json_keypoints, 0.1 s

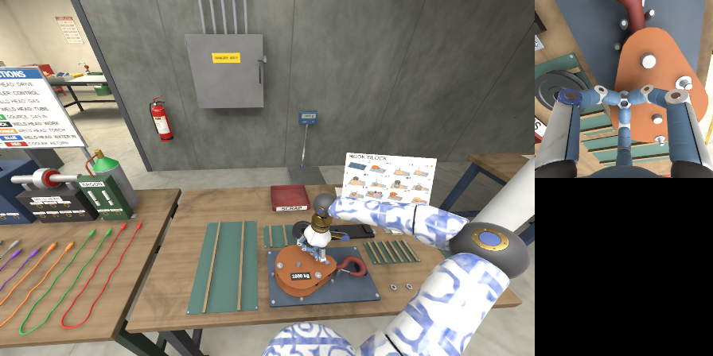R 451 -25 75, 1 0 -100, -72 69 -1, 12, tips 0 -13 132, 12 7 132, -12 8 132. Base. Camera 27 151 743, 80 0 -60, -1 -100 0
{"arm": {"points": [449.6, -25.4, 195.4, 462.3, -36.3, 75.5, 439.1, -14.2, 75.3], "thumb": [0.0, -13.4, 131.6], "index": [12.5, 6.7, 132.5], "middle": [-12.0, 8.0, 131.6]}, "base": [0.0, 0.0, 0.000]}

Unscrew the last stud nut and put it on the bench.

{"arm": {"points": [449.1, -27.0, 196.1, 459.7, -28.9, 76.1, 440.4, -23.8, 76.0], "thumb": [0.0, -8.9, 128.1], "index": [3.9, 0.7, 126.5], "middle": [-4.1, 3.1, 125.9]}, "base": [-0.1, 0.1, 0.000]}
